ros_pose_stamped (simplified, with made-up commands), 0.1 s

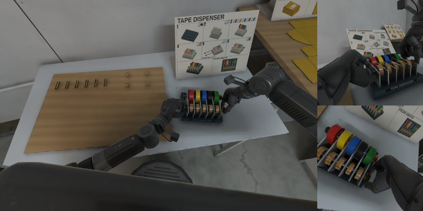R 418 -246 63, -41 11 -90, 91 4 -41, 11, tips 15 28 124, 16 64 125, 7 44 64, -10 41 57, -22 41 52. L 403 -68 65, 46 -65 -60, -82 -4 -58, 8, tips 15 -30 124, 15 -62 126, 6 -44 64, -10 -41 57, -22 -41 51. Base. Head 7 58. Camera 77 7 622, 50 7 -86, 12 -99 -1
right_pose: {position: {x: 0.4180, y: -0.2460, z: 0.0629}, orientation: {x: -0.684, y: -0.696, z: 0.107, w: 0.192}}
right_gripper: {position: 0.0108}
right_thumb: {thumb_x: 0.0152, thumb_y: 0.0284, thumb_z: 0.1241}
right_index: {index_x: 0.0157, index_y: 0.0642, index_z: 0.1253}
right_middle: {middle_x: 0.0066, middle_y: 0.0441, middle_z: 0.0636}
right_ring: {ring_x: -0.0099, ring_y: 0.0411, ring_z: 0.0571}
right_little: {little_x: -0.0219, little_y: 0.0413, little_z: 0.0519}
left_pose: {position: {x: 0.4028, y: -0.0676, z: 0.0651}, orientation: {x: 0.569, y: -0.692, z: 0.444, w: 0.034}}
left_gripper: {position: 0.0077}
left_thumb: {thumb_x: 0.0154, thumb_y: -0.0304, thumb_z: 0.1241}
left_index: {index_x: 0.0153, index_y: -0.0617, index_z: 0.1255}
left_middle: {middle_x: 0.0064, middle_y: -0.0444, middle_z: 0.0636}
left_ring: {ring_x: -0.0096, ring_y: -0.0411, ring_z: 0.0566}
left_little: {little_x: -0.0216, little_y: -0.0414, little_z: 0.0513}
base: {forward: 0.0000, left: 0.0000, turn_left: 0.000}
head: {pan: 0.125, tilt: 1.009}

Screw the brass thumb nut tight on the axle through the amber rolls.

right_pose: {position: {x: 0.4191, y: -0.2447, z: 0.0628}, orientation: {x: -0.677, y: -0.684, z: 0.147, w: 0.230}}
right_gripper: {position: 0.0000}
right_thumb: {thumb_x: 0.0161, thumb_y: 0.0431, thumb_z: 0.1195}
right_index: {index_x: 0.0174, index_y: 0.0512, index_z: 0.1215}
right_middle: {middle_x: 0.0066, middle_y: 0.0451, middle_z: 0.0630}
right_ring: {ring_x: -0.0099, ring_y: 0.0421, ring_z: 0.0562}
right_little: {little_x: -0.0219, little_y: 0.0423, little_z: 0.0511}
left_pose: {position: {x: 0.4020, y: -0.0678, z: 0.0624}, orientation: {x: 0.539, y: -0.694, z: 0.477, w: -0.014}}
left_gripper: {position: 0.0000}
left_thumb: {thumb_x: 0.0153, thumb_y: -0.0443, thumb_z: 0.1201}
left_index: {index_x: 0.0183, index_y: -0.0472, index_z: 0.1208}
left_middle: {middle_x: 0.0064, middle_y: -0.0446, middle_z: 0.0633}
left_ring: {ring_x: -0.0104, ring_y: -0.0418, ring_z: 0.0562}
left_little: {little_x: -0.0213, little_y: -0.0415, little_z: 0.0509}
head: {pan: 0.122, tilt: 1.008}
